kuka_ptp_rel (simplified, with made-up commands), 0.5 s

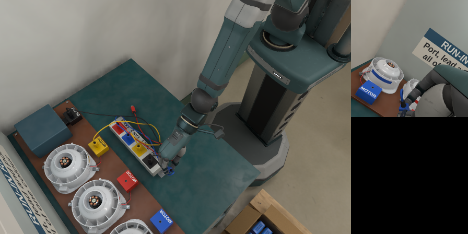R joints -14 36 115 -25 11, 646 165 137, 27 18 -95, 96 8 28, 1, tips 14 35 124, 16 57 125, 7 45 63. Torso joints 652. Camera 793 427 914, -29 -44 -85, -83 56 -1

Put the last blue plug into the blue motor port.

PTP_REL {A1 -1.19, A2 6.98, A3 -10.93, A4 6.73, A5 27.70}
GRIP(0.0)
SET_thumb({thumb_x -0.1, thumb_y 1.1, thumb_z -1.0})
